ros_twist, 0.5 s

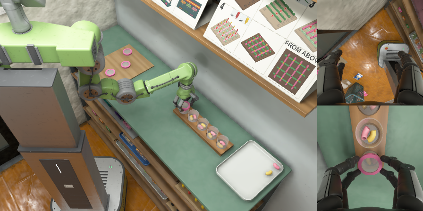R 187 -604 67, 0 0 -100, -65 76 0, 48, tips 19 -32 146, 18 32 146, -18 32 146, -18 -31 146. L 316 369 67, 0 0 -100, 0 -100 0, 126, tips 18 74 147, 18 -74 147, -18 -74 147, -18 74 147. Base. Camera -843 -508 1333, 63 3 -78, 2 -100 -1

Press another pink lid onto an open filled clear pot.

right_twist: {linear: {x: 0.001, y: 0.000, z: 0.004}, angular: {x: 0.00, y: 0.00, z: 0.00}}
right_gripper: {position: 0.056}
right_thumb: {thumb_x: -0.002, thumb_y: -0.010, thumb_z: 0.000}
right_index: {index_x: 0.000, index_y: 0.008, index_z: 0.000}
right_middle: {middle_x: 0.000, middle_y: 0.010, middle_z: 0.000}
right_ring: {ring_x: 0.000, ring_y: -0.010, ring_z: 0.000}
left_twist: {linear: {x: 0.000, y: 0.000, z: 0.000}, angular: {x: 0.00, y: 0.00, z: 0.00}}
left_gripper: {position: 0.126}
left_thumb: {thumb_x: 0.000, thumb_y: 0.000, thumb_z: 0.000}
left_index: {index_x: 0.000, index_y: 0.000, index_z: 0.000}
left_middle: {middle_x: 0.000, middle_y: 0.000, middle_z: 0.000}
left_ring: {ring_x: 0.000, ring_y: 0.000, ring_z: 0.000}
cmd_vel: {linear: {x: 0.000, y: 0.000}, angular: {z: 0.000}}
